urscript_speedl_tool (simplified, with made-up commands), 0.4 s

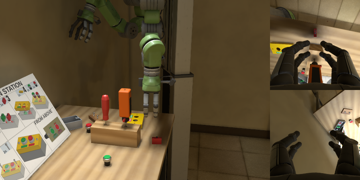R -298 225 1572, -37 88 -29, 65 3 -76, 84, tips 18 -50 147, 18 50 147, -18 50 147, -18 -50 147. L 60 442 1075, -1 100 0, -7 0 -100, 28, tips 18 22 146, 18 -22 146, -18 -21 147, -18 21 147. Base. Camera 579, 0 31 95, 100 0 0

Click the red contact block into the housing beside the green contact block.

right: speedl(in_tool([0.000, 0.001, 0.000, 0.00, 0.00, 0.00]), a=5)
right: rq_move(86)
right: set_thumb([0.000, 0.000, 0.000])
right: set_index([0.000, 0.000, 0.000])
right: set_middle([0.000, 0.000, 0.000])
right: set_ring([0.000, 0.000, 0.000])
left: speedl(in_tool([0.025, 0.000, 0.144, 0.02, 0.00, 0.00]), a=5)
left: rq_move(198)
left: set_thumb([0.000, 0.000, 0.000])
left: set_index([0.000, 0.000, 0.000])
left: set_middle([0.000, 0.000, 0.000])
left: set_ring([0.000, 0.000, 0.000])
set_base([0.000, 0.000, 0.000])
